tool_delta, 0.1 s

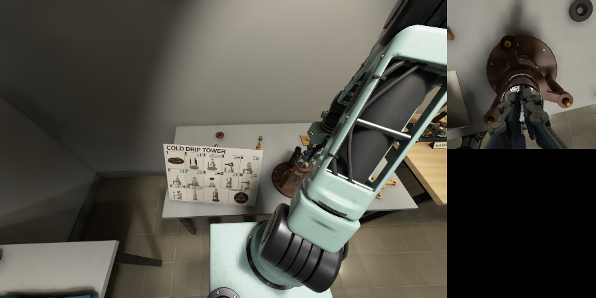R 363 626 404, 0 100 0, 100 0 3, 6. Base. Camera 1575, 0 82 58, 100 0 0

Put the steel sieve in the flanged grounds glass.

R500500501500500500510 B500500500
